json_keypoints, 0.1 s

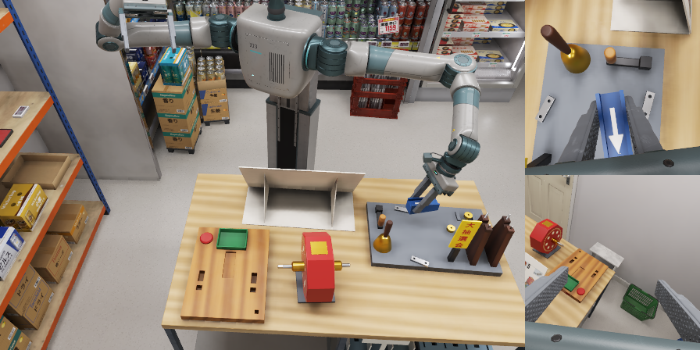R 511 -196 610, 66 56 -51, 72 -66 20, 128. L 325 676 139, 21 -28 -94, -82 -58 -1, 35. Base. Camera 1337 666 1216, -60 -35 -72, -48 88 -3
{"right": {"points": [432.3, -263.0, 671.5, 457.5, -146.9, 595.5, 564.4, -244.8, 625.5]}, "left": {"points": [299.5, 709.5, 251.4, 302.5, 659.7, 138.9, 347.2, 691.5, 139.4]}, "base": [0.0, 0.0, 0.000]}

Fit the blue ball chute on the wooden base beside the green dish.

{"right": {"points": [431.8, -263.2, 671.6, 457.0, -147.1, 595.6, 563.9, -245.0, 625.7]}, "left": {"points": [338.5, 659.9, 281.2, 346.7, 615.5, 167.7, 381.9, 643.4, 168.3]}, "base": [0.0, -0.1, 0.000]}
